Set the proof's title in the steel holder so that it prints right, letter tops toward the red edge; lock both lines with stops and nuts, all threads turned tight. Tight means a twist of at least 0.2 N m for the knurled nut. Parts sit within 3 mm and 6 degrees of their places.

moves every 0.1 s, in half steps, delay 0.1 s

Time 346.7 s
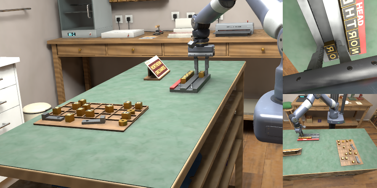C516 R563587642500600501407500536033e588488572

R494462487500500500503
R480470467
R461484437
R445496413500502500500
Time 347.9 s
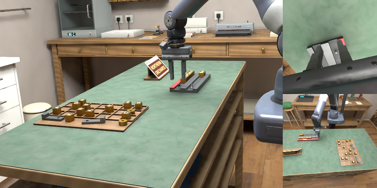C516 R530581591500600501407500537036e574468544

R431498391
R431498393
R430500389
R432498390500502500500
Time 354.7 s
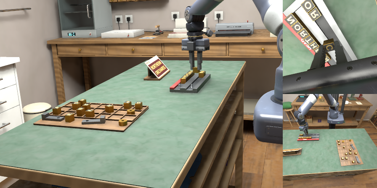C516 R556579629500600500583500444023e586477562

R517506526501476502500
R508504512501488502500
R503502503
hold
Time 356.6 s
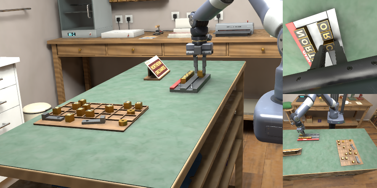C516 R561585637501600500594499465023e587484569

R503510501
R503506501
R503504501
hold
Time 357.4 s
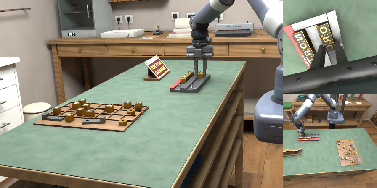C516 R561588637501600500594499465033e587486570

hold
R502496499
R502484499
R501472497
R495466491500500500503
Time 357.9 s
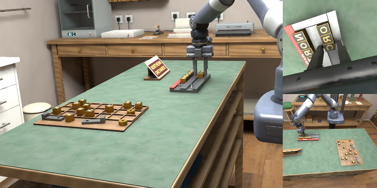C516 R561587638501600500594499465033e587486570

R485468482500502500500
R462478458500506500500
R439490432500510500500
R419496414500512500500
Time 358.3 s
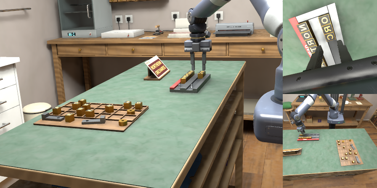C516 R557581633501600500593499463036e585481566

R409498402500514500500
R409500400500514500500
R409500400500514500500
R409498400500514500500
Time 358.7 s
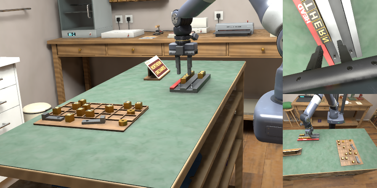C516 R536581611501600500588499453036e574474552

R409498400500514500500
R409498400500514500500
R409500402500514500500
R409500400499514503500
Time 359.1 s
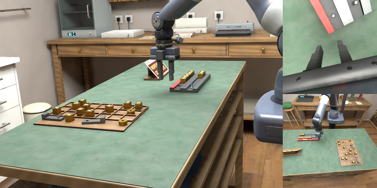C516 R518581592501600501584499445036e567473544

R409498400499514503500
R409498400500514500500
R410500404500514500500
R409500402498514501500
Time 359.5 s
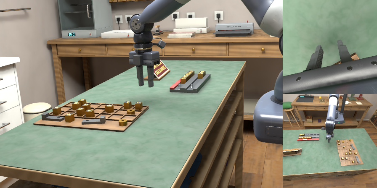C516 R498581570501600501577500436036e557475534

R410498404499512503500
R416500409501512502500
R425502418500512500500
R442508435498510501500
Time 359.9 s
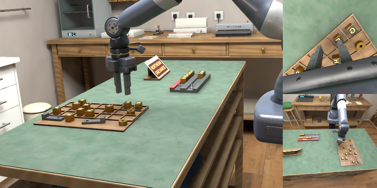C516 R476581547501600501570500428036e544483522

R459512455499506503500
R476512474501504502500
R490508489500502500500
R499502496
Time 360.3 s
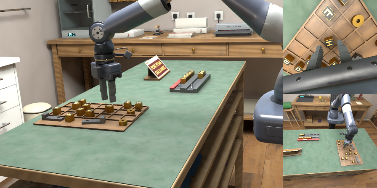C516 R468584538500600500566500425036e540487519

hold
hold
hold
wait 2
R503500503
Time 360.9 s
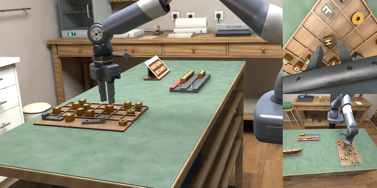C516 R467584538501600500566500425036e540487519

R504500505
hold
hold
hold
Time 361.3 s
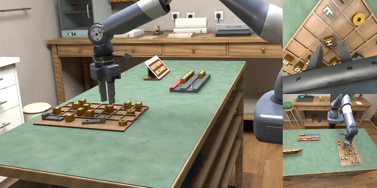C516 R467584538501600500566500425036e540487519

R504502499
R503508501
R503514501
R503518501499502503500
R503518501
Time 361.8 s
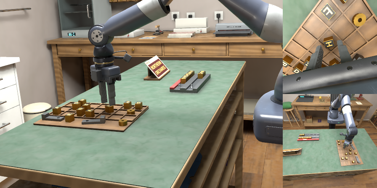C516 R467586538501600500566500425036e539488519

R503514501500500500500
R502510499
R502504499
hold
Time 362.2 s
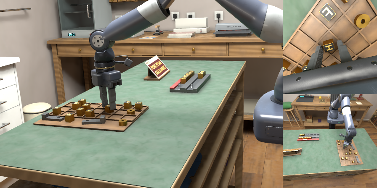C516 R467590538500600500566500425036e538490520

hold
R501498502500500500464
hold
hold
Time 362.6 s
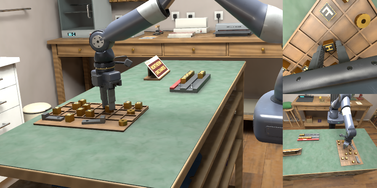C516 R467590539500600500566500425026e538490520

hold
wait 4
R504484499
R504466499
R505448502
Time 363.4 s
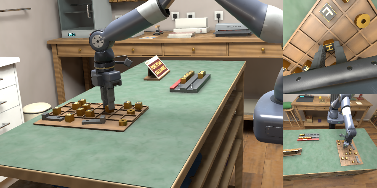C516 R467589539500600500566500425023e538489519

R510440511
R530456532500496500500
R555480555500492500500
R577494577500488500500
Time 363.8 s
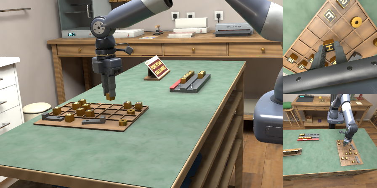C516 R470579541500600500567500426023e543483520

R587496586500486500500
R593498593500486500500
R597498596500486500500
R596498594500486500500
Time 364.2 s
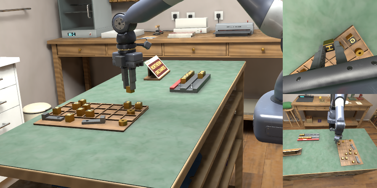C516 R488578560500600500574500432023e553476529

R593498593500486500500
R593498593500486500500
R593498593502486499500
R596498594502486499500
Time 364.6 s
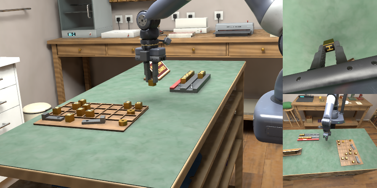C516 R508578580500600499580500441023e563472538

R594496595500486500500
R593498593500486500500
R593500593502486499500
R594498595502486499500
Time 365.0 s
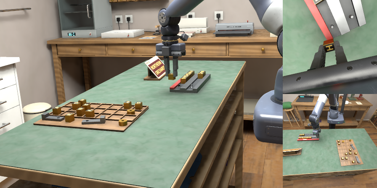C516 R529578601500600499586500450023e573472548

R591498591500486500500
R586500584500486500500
R580500578502488499500
R564504563502490499500
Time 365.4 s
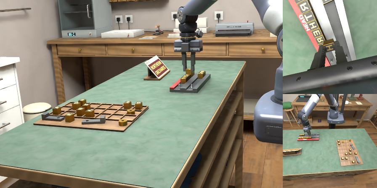C516 R548579621500600499591500459023e582475558

R545508544
R525506523500496500500
R512504511
R503502503
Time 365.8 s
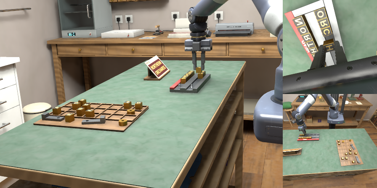C516 R559580632500600500593500464023e587479564

hold
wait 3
R499498496
R498498494
hold
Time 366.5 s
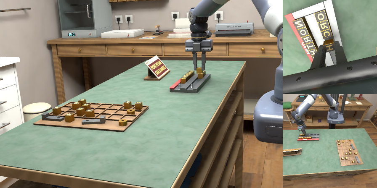C516 R559581632500600500593500464023e587480565

hold
hold
R502502499
R502508499502500499500
R503514501
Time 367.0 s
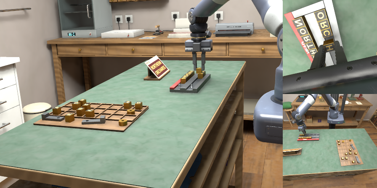C516 R559581632500600500593500464023e587480565

R500516500
R503518501
R502518499
R503514501
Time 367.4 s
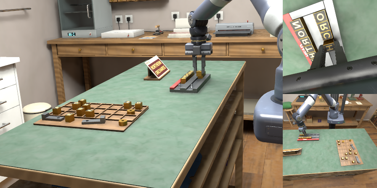C516 R559585632500600501593500464023e586481566

R501510502
R503506501
R502504499
hold
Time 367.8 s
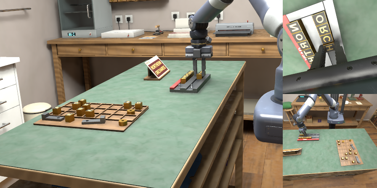C516 R559588633500600501593500464023e586483567

hold
hold
R502498499500500500510
hold
hold
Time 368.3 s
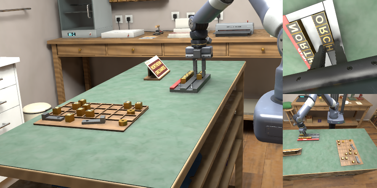C516 R559588633500600501593500464024e586483567

hold
R499492498
R499480498
R496470495
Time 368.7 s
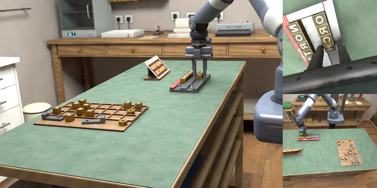C516 R559587633500600500593500464033e586483567

R492464490500500500503
R475470471
R448486446
R425496424500502500500
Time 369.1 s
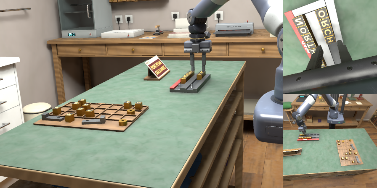C516 R557581630500600500593500465036e585479564

R415498413
R409498407
R406498405500502500500
R403498404
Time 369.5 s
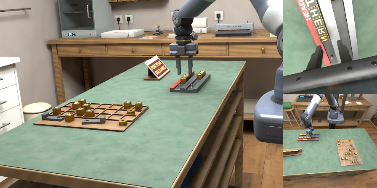C516 R539581612500600501593500464036e577474554

R406500405
R406500405498502501500
R406498405
R407498407500502500500
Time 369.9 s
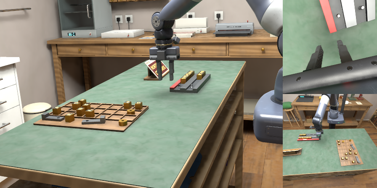C516 R515581589501600500593500462036e564473542

R406500405
R406500405501502502500
R409500407
R407498407498502501500
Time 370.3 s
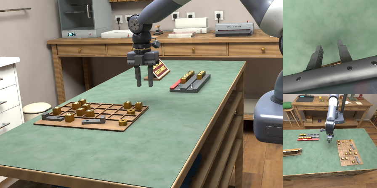C516 R497581571501600501592500461036e556475534

R407500409
R407500407
R409498407501502502500
R411498408
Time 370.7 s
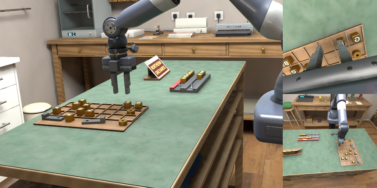C516 R476581551501600500592499460036e545483525

R416500415
R429506429
R448512448498502501500
R465512466
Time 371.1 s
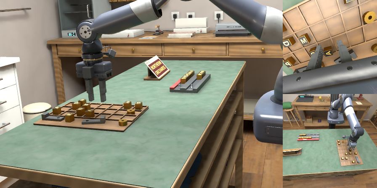C516 R456582531501600501591500459036e533497515

R481510483
R496506493
hold
hold
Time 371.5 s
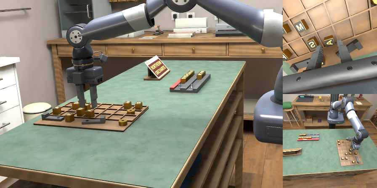C516 R452584527501600500591499458036e531500513

hold
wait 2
R503498503
R504498505
hold
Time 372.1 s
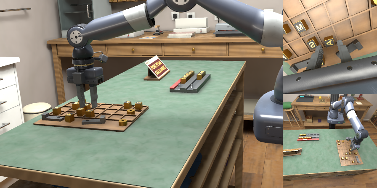C516 R452584528500600500591500458036e531500514

hold
hold
R502502499
R502508499501500502500
R501514497
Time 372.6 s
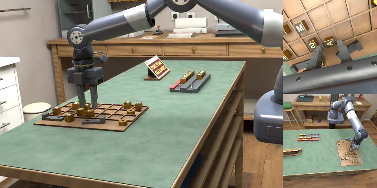C516 R452585528500600500591500458036e531500514

R501518497
R502520499
R503516501
R503508501
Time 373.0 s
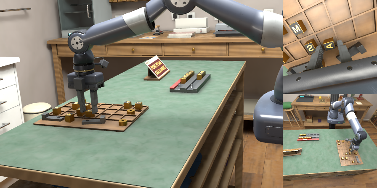C516 R452589527500600500591500458036e531502514

R503504501
hold
R503498501500498500464
hold
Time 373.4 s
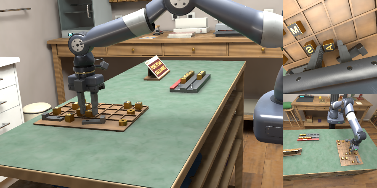C516 R452590527500600500591500459036e530502514

hold
hold
hold
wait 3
R502484499
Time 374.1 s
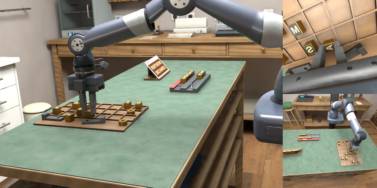C516 R452590527500600500591500459023e530502514

R503466501
R505448502
R512442511
R534458531
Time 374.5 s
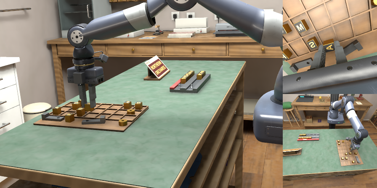C516 R453581528500600500591500459023e533497514

R558480552
R580492574
R593496586500498500500
R596496589
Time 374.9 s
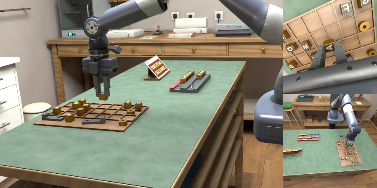C516 R466579540500600500591500459023e539488518

R597496591
R596498589
R596498589500498500500
R596498589
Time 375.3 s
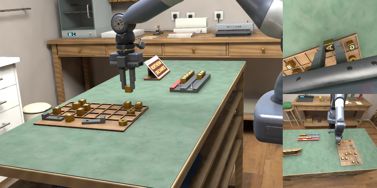C516 R487579560499600500592501460023e551477528

R600498593
R597498591500498500500
R596496588
R596498588502498499500
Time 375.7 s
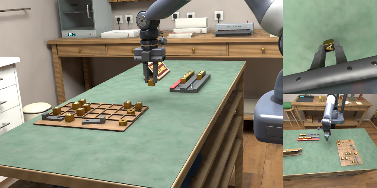C516 R507579580499600500592501462023e562472537

R597498591
R594498588
R597498591499498498500
R596498589
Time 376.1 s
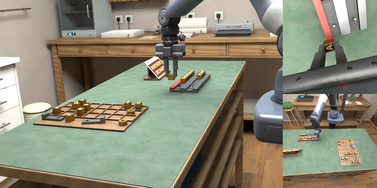C516 R528579600499600500593501463023e572471546

R595498586502498499500
R590500583
R582500578
R563504561500500500500
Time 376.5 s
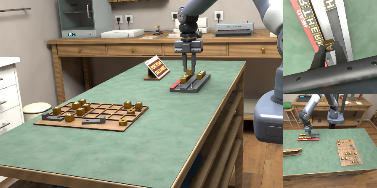C516 R549579619500600500593500464023e581473556

R546508541
R527506522
R514504510
hold
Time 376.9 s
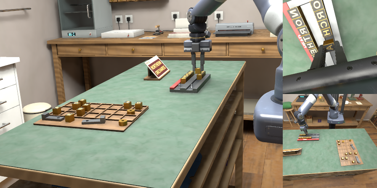C516 R557580627500600500593500464023e586477562

hold
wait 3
R499498496
hold
hold
